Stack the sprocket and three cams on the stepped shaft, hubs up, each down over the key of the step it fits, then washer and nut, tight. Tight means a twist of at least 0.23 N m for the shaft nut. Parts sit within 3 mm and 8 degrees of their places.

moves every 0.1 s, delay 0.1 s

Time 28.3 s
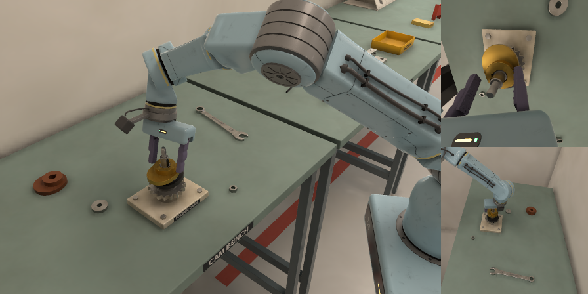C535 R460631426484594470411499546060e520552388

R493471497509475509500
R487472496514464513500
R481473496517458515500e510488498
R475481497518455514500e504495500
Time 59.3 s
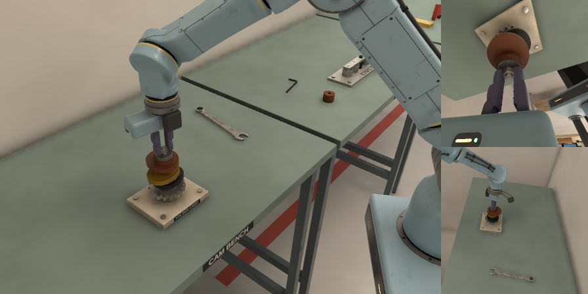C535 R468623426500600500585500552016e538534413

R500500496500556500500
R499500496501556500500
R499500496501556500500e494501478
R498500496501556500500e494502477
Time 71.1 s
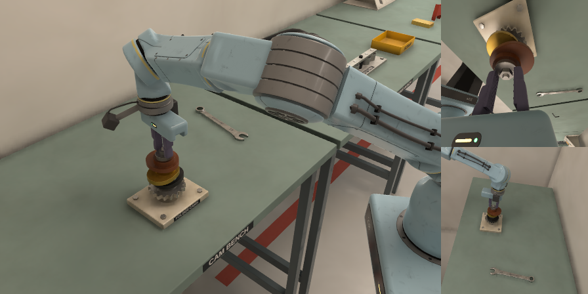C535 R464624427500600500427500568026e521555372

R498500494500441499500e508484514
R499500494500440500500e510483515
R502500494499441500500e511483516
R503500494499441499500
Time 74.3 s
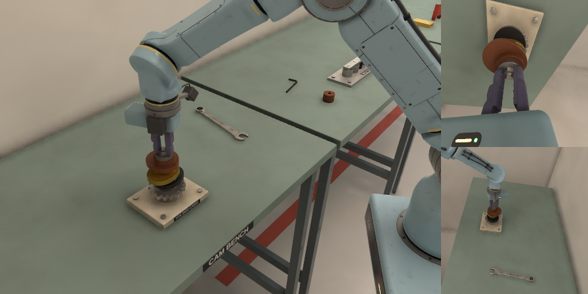C535 R468624424500600499591500458016e536534403

R496500498501558500500
R495500498501559500500
R495500499501560500500
R495500500501558500500
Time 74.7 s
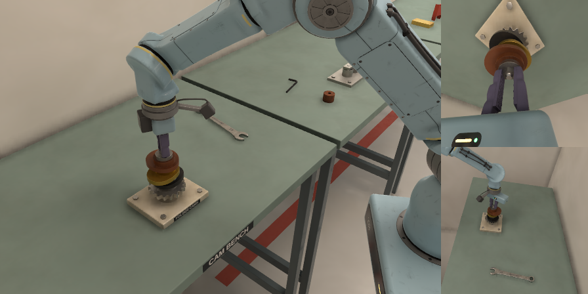C535 R467624423500600500524499403016e533536394

R495500501501558500500e490511478
R496500502501558500500e490513477
R496500503501558500500e490514479
R497500504501558500500e490515480
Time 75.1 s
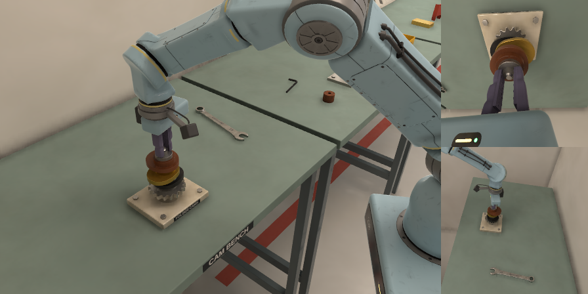C535 R465624423500600499440500420016e529541385

R498500504501558500500
R499500504501559500500
R500500504501559500500
R501500504501559500500
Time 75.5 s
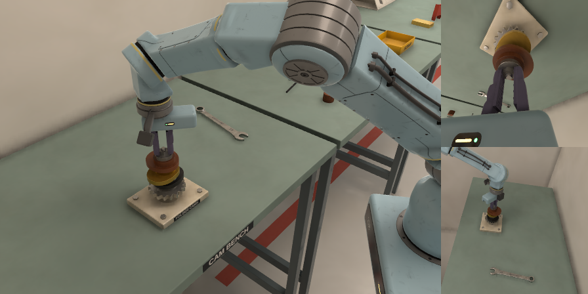C535 R464624424500600499400500496016e525547377

R502500504501558500500e489522482
R503500503501559500500e489524481
R503500502501558500500
R504500501500558500500
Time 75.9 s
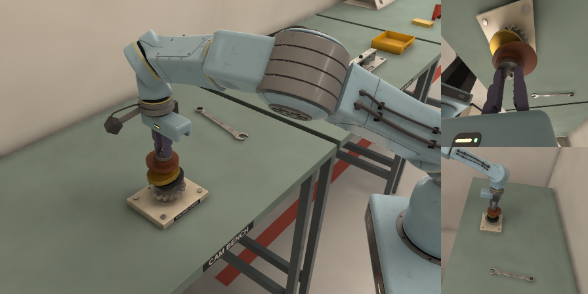C535 R465624426500600500435500576016e521556370

R504500500500559500500
R504500499501558500500e491528485
R504499498501557500500e491529486
R503499498500545500500e494523489
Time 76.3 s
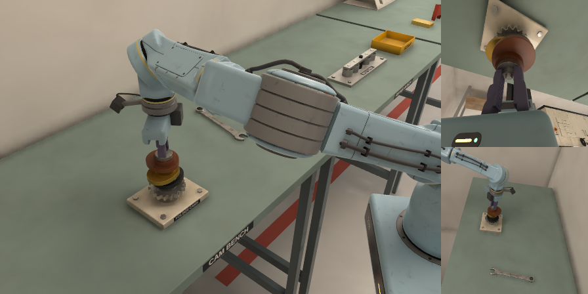C535 R466624427500600500517500599016e517567363

R502499498500532500500
R501499498500518500500
hold
hold
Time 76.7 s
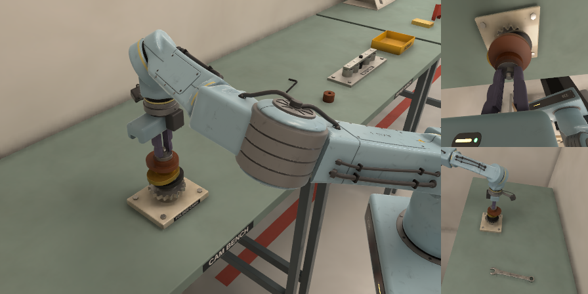C535 R467624426500600500561500579016e515574360

R500499498500501500510
hold
hold
hold
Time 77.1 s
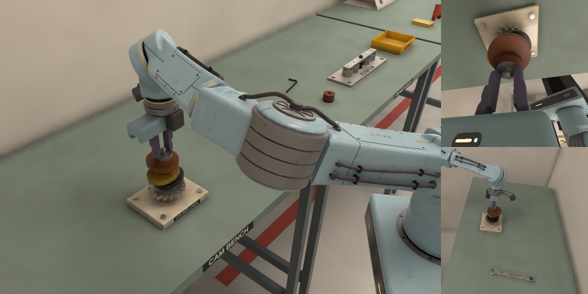C535 R467624427500600501563499578026e515574360

hold
hold
R500491500499499501514
R502479501500499502500
R505466500501499508500
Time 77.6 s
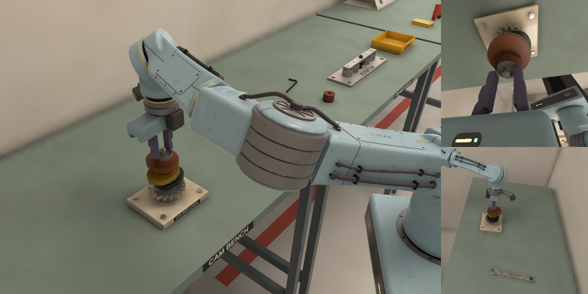C535 R467623427500600500563500578027e515574360

R508462498503500514500
R513460496504500517500
R516462494504500516500
R516468495503500514500
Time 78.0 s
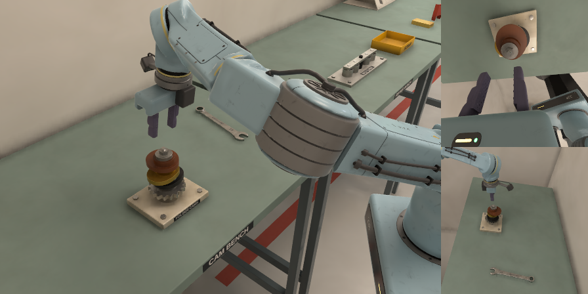C535 R471607426482598504562508578040e522563354

R513478496502500511500
R507489498
hold
hold
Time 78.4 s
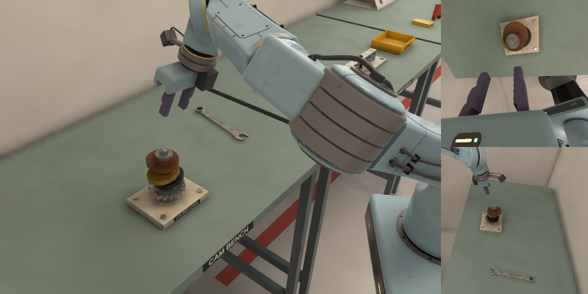C535 R476597424467594507560516578040e530557348

hold
hold
hold
hold
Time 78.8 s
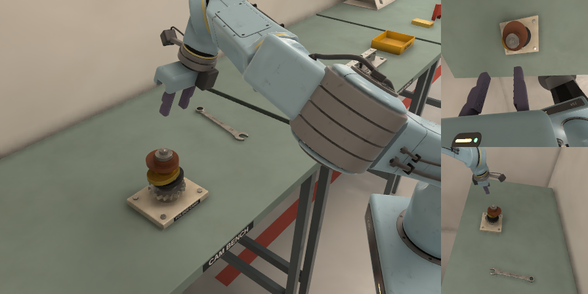C535 R476597424467594507561515578040e529557348

hold
hold
hold
hold
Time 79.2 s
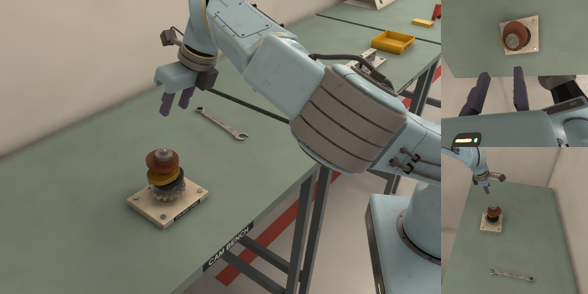C535 R476597424467594507561515578040e529557348

done
